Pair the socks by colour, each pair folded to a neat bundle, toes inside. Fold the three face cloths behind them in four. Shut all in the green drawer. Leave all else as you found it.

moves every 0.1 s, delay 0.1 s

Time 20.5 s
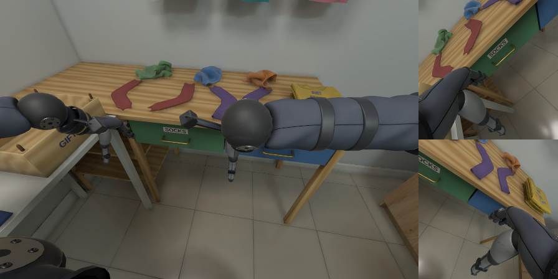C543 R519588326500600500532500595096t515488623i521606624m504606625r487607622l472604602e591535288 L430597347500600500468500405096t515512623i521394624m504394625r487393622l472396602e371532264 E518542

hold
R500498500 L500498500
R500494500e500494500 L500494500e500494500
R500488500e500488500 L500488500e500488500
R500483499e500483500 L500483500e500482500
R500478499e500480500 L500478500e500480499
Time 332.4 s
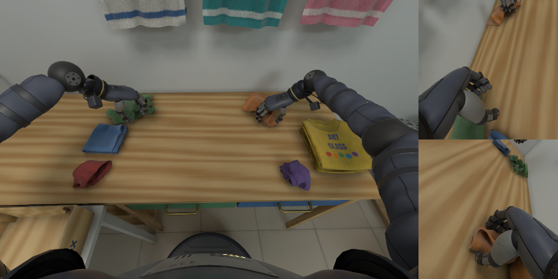C555 R567641376498600500400498503058t515509624i521582625m504583625r487583621l473585609e599577303 L435615359500600500423500436042t515482625i521424625m504425625r487423622l472422609e375570278 E500554

Rt500505500i500495500m500495500r500495500l500496500
Ri500495500m500495500r500495500l500495500
Rt501505500i500495500m500495500r500495500l500495500
Rt501506500i500495500m500495500r500495500l500496500
Ri500495500m500495500r500495500l500495500
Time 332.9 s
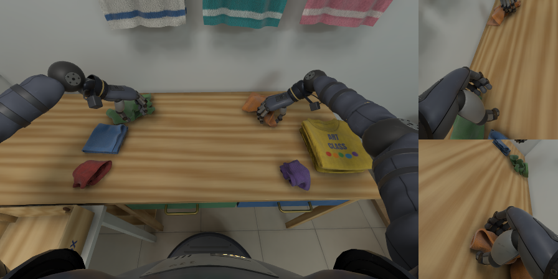C555 R567642376498600500400498503048t515511624i521574625m504575625r487575621l472577609e599577303 L435615359500600500423500436042t515482625i521424625m504425625r487423622l472422609e375570278 E500554

Rt500506500i500495500m500495500r500495500l500495500
Rt500506500i500495500m500495500r500495500l500495500
Rt500506500i500495500m500495500r500495500l500495500
Rt500506500i500495500m500495500r500495500l500495500
Rt500507500i500495500m500495500r500495500l500495500
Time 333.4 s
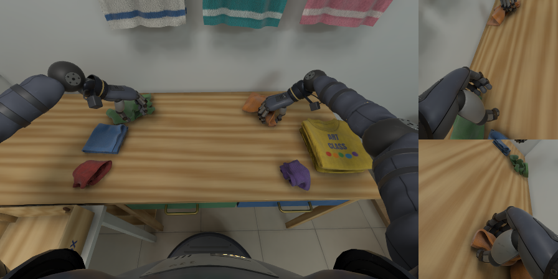C555 R567641376498600500400498503037t515515624i521566625m504567625r487567621l472569609e599577303 L435615359500600500423500436042t515482625i521424625m504425625r487423622l472422609e375570278 E500554

Ri500495500m500495500r500495500l500495500
Rt500507500i500495500m500495500r500495500l500495500
Rt500508500i500495500m500495500r500495500l500495500
Rt500508500i500494500m500495500r500495500l500495500
R499502500t500509500i500494500m500495500r500495500l500494500
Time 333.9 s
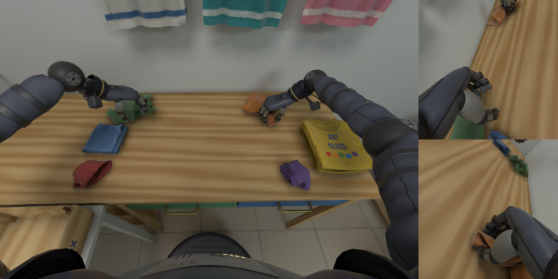C555 R567641376498600500400498503024t515520625i521559626m504559625r487559622l472561609e599577303 L435615359500600500423500436042t515482625i521424625m504425625r487423622l472422609e375570278 E500554

Rt501509500i500494500m500495500r500495500l500494500
Rt501510499i500493499m500495499r500495500l501494500
Rt500510499i500493499m500494500r500495500l501494500
Rt500510499i500493498m500495500r500495500l500494500
Rt500505499m500495500r500495500
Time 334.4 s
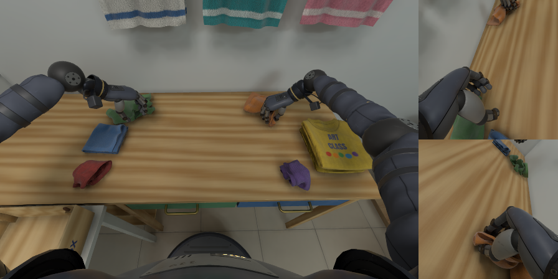C555 R567641376498600500400498503011t515526625i521553626m504552626r487552622l472552610e599577303 L435615359500600500423500436042t515482625i521424625m504425625r487423622l472422609e375570278 E500554

Rt501512498i499494498m500497499r500496500
R500502500t502523493i498489496m500495497
Rt503534488i498484493m501493495
Rt503535486i498482492m501491495
hold
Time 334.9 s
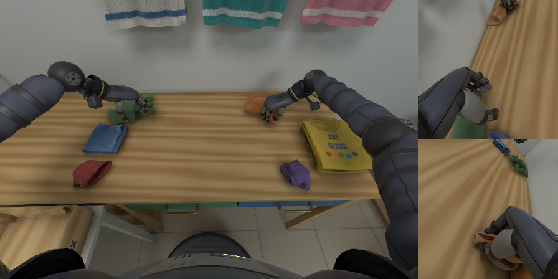C555 R567641376498600500400498503004t516531625i520549625m504550625r487547622l472549609e599577303 L435615359500600500423500436042t515482625i521424625m504425625r487423622l472422609e375570278 E500554

R500502499
R500503499t503534485i497482491m500490495
hold
hold
Rt502534486
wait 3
